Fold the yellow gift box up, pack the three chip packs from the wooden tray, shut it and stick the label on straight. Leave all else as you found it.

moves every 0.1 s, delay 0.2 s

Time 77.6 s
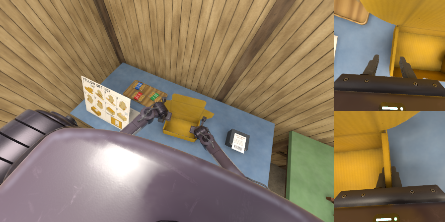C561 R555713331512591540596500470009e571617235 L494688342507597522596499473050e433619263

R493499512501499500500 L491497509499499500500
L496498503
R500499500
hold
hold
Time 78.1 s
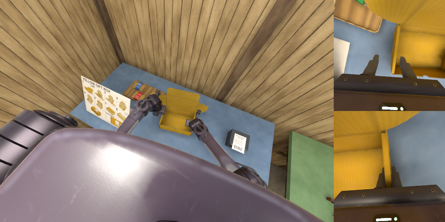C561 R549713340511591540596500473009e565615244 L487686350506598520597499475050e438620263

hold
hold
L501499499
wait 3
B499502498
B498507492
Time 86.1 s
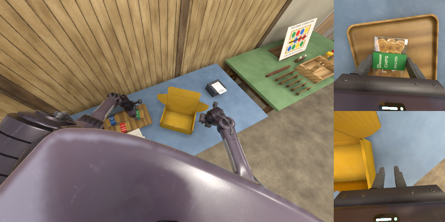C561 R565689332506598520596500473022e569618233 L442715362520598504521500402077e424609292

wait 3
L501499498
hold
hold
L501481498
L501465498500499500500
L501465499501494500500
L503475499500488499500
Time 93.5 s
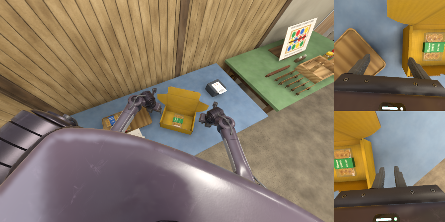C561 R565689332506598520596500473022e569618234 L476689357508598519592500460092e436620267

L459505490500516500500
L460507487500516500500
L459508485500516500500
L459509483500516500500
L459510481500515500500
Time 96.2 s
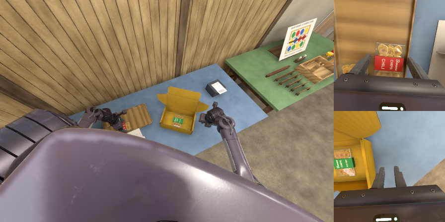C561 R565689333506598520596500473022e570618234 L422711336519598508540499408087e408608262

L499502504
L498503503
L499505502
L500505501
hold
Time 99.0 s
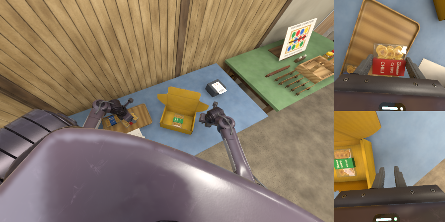C561 R565689333506598520596500473022e569618234 L440694346515598515571500429077e417613259

L550490515500485500500
L551492513500485500500
L550493511501485500500
L548494510501486500500
L545495507500486500500
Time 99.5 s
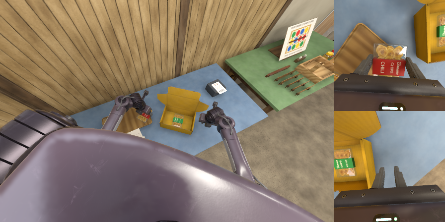C561 R565689333506598520596500473022e569618234 L466689354510598518588500452077e431619264

L543497503500486500500
L541498499501491500500
L540499496
L540500494
L541501492
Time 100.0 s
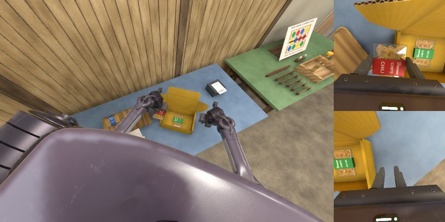C561 R565689332506598520596500473022e569618233 L490688357505598520596500473077e439620271

L542502489
L542502488
L539502488
L533502488
L523502491
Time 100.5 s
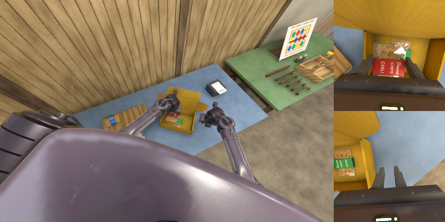C561 R565689332506598520596500473022e569618233 L513690352505598520596500473077e447619277

L513501494
L505499497
hold
hold
hold
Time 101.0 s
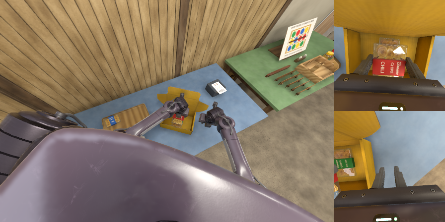C561 R565689332505598520596500473022e569618233 L522691349506598520596500472077e452619280

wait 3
L499500500
hold
L499499499
hold
hold
L500518501
L501536503
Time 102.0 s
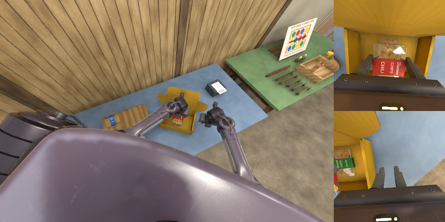C561 R565689332505598520596500473022e569618233 L522691349506598520596500472077e452619280

L501537503
L501529501
L500522500
L499517499500500500515
L499508499
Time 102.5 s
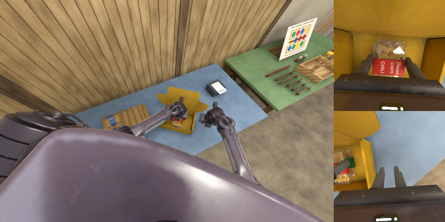C561 R565689332505598520596500473022e569618233 L522706350505598520596500472077e456617283

L499502499
hold
hold
hold
hold
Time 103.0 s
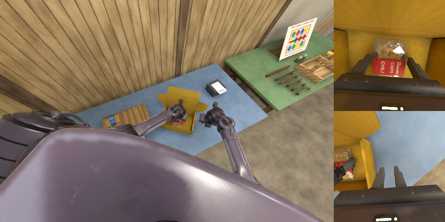C561 R565689332505598520596500473022e569618233 L522711350505598520596500472093e459616285

hold
L499478499
L498458498
L491453496
L484460495
L475474499
L466487505
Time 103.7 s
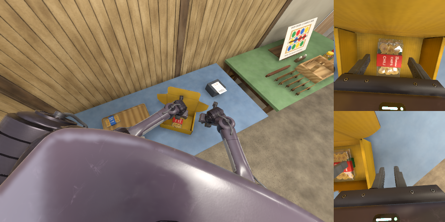C561 R565689332505598520596500473022e569618233 L521697350506598520596500473092e452618281

L456494510
L449495513500500500497
L447496513e484500491
L447497511e486499493
L449499508500503500500
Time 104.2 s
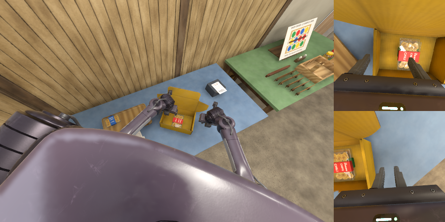C561 R565689332505598520596500473022e569618234 L501689353506598520596500472092e443620273

L453500505500508500500
L455501503500510500500
L455501502500511501500
L454501501500511501500
L454502499500511500500
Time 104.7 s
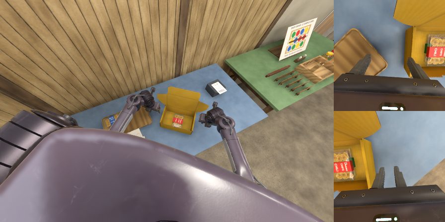C561 R565689332506598520596500473022e569618234 L474689358508598519593500463089e436620268

L454504498500511500500
L454504498500511500500
L454505496500511500500
L454505495500512500497
L453506494500512500497
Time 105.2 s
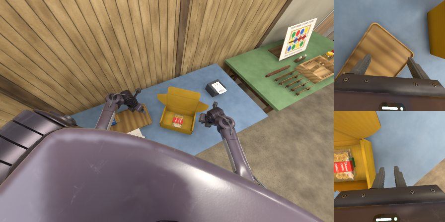C561 R565689333506598520596500473022e569618234 L448690358512598517583500444089e428618268

L453507493500511500497
L454508491500511500497
L454508490500511500500
L453509488500511501500
L454510487500511501500
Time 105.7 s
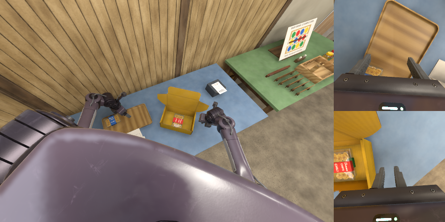C561 R565689333506598520596500473022e569618234 L423695355516598514568500427089e415612270

L458510487500510500500
L464509488500509500500
L475506491501506501500
L486503495501503501500
L494501496
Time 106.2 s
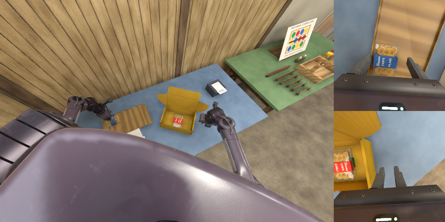C561 R566689333506598520596500473022e570618234 L399701349518598510552499415086e405604275

L499499498500501500500
hold
hold
hold
hold
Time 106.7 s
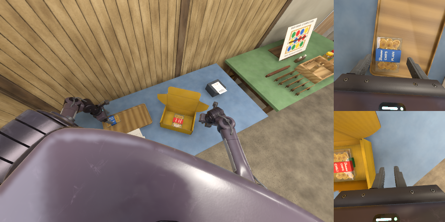C561 R565689332506598520596500473022e570618234 L395702348518598510549500413086e404603276

hold
L502498498
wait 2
L500499499
hold
L500505500
L501517500
L501523500500501500500
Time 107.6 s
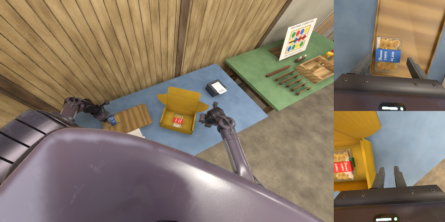C561 R565689333506598520596500473022e570618234 L395702348518598510549500413086e404603275

L501520499
L501513497
L503506494
L503503493
L504503493
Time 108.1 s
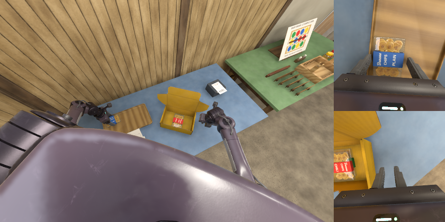C561 R565689332506598520596500473022e570618233 L395712348518598510548500412086e407604282

L504504494
L502504497
L501503498
L501501499
hold
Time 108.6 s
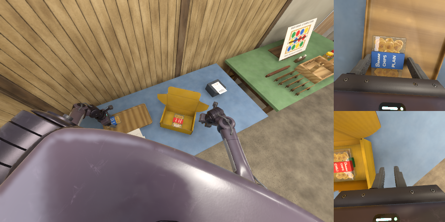C561 R566689333506598520596500473022e570618234 L396714346518598510548500412086e408605281

hold
L500498499500500500486
hold
hold
L501499498
hold
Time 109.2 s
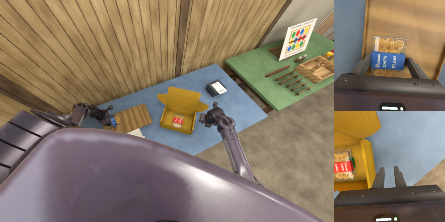C561 R565689333506598520596500473022e570618234 L396715346518598510548500412086e408605281

hold
L501499499500500500494
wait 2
L500483499
L501468498500499500500
L501469498500497500500
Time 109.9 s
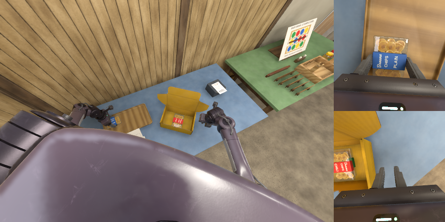C561 R565689333506598520596500473022e570618234 L397715346518598510548500412077e408605281

R500499498500500500500 L504478499500495500500e499502487
L509483501500493500500
L514485502500491500500
L521487504500490500500
L526488504500490500500
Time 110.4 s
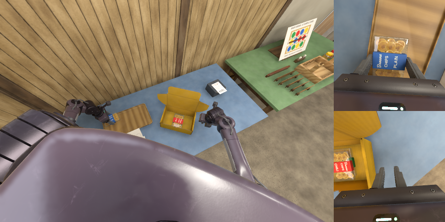C561 R565689333506598520596500473022e570618234 L398702347517598511555500416077e405605271

L531488505500490500500
L536489506500491500500
L541490507500491500500
L543490508501490500500
L546491507501490500500
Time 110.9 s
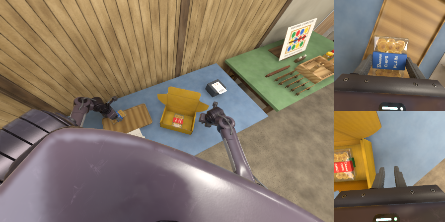C561 R565689333506598520596500473022e570618234 L413696350515598514569500428077e411610266

L549491507500491500500
L551492507500491499500e528512502
L551493506500490499500
L552494506500490500500
L552494505500490500500
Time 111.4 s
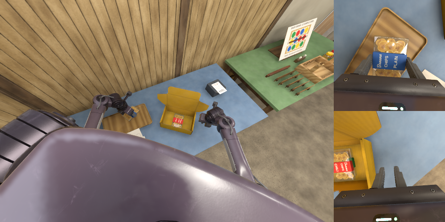C561 R565689333506598520596500473022e569618234 L439691354512598517582500442077e423616264

L552494504501490500500
L550495503501491500500
L548496502500491500500
L547497500500491500500
L544498498501491500500
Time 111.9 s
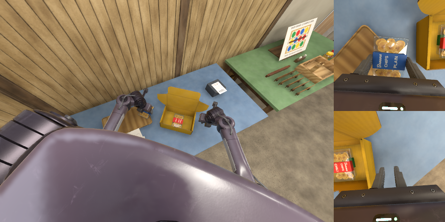C561 R565689333506598520596500473022e569618234 L467689357508598519591500459077e434619266

L541499496501492500500
L539499495
L539499494
L539500492
L539501491
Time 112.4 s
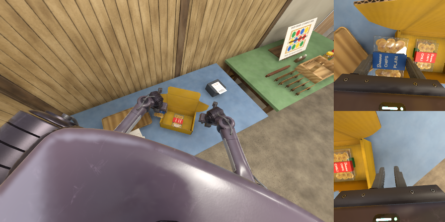C561 R565689332506598520596500473022e569618234 L490688357505598520596500473077e440620271

L539502490
L539502489
L536502489
L530502490
L521501492
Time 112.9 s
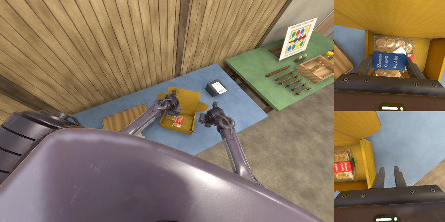C561 R565689332506598520596500473022e569618234 L512689352505598520596501472077e447619277

L512501495
L505500498
hold
hold
hold
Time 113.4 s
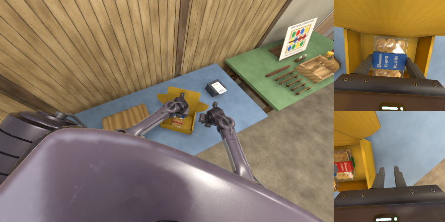C561 R565689332506598520596500473022e569618234 L522691349505598520596500472077e452619280

hold
R500499499 L499499499
L498499499
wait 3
L500520499
L500539499
